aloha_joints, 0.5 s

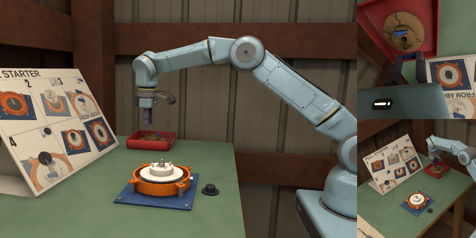R joints 15 47 9 57 -34 91 -34, 695 -121 87, 1 0 -100, -1 100 0, 29. Torso joints 378. Base. Camera 445 793 275, 15 -97 -18, -99 -15 3
[0.261, 0.818, 0.161, 0.999, -0.587, 1.583, -0.599, 0.41, 0.378, 0.000, 0.000, 0.000]

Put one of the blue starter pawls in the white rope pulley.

[0.108, 0.670, 0.176, 1.257, -0.530, 1.448, -0.356, 0.00, 0.378, 0.000, 0.000, 0.000]
